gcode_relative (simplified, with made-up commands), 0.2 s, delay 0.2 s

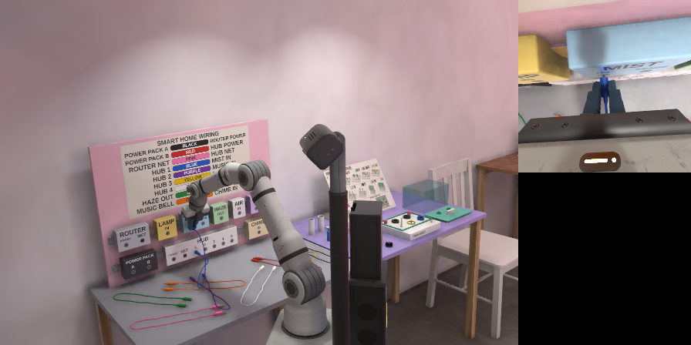R 624 -398 954, 38 -32 -87, -64 -77 0, 11. Base. Camera -231 1455 1691, 27 -93 -25, -96 -26 -6

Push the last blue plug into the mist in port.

G91 G1 X1.0 Y-0.9 Z0.2 A0.0 B0.0 C0.0 S0.0
